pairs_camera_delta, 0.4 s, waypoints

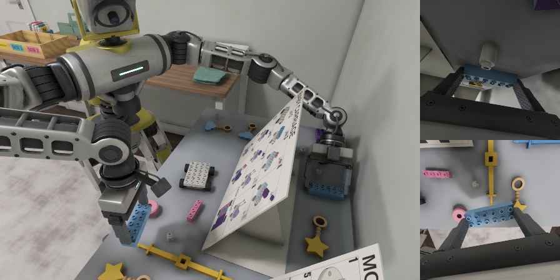R -162 169 541, 0 80 61, -15 60 -79, 89. L 338 138 735, -20 97 -15, 96 17 -22, 95. Base. Camera 574, 0 -80 -61

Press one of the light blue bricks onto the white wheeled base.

R: rotation rx=+0.1 ry=-0.1 rz=+0.0 grip=-10 | L: position x=+0 y=-39 z=-3 rotation rx=+4.6 ry=-3.6 rz=-1.2 grip=-10 | base forward=+0 left=+0 turn_left=+0.0
